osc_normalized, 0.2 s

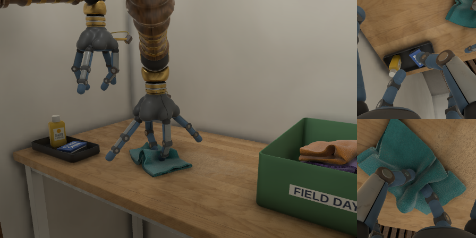R 503 5 24, 1 -1 -100, -47 -88 0, 20, tips 0 -17 179, 146 0 157, 0 23 180, -146 0 157. L 509 233 209, 0 0 -100, 37 -93 0, 38, tips 0 12 179, 116 0 177, 0 -45 178, -129 0 171. Base. Camera -181 -481 339, 83 50 -25, 52 -86 0

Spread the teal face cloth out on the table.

[0.000, 0.000, 0.000, 0.000, 0.000, 0.000, 1.00, 0.000, 0.075, -0.035, -0.028, 0.000, 0.029, 0.000, -0.101, -0.045, 0.038, 0.000, 0.030, 0.000, 0.000, 0.000, 0.000, 0.000, 0.000, 0.62, 0.000, 0.000, 0.000, 0.000, 0.000, 0.000, 0.000, 0.000, 0.000, 0.000, 0.000, 0.000, 0.000, 0.000, 0.000]
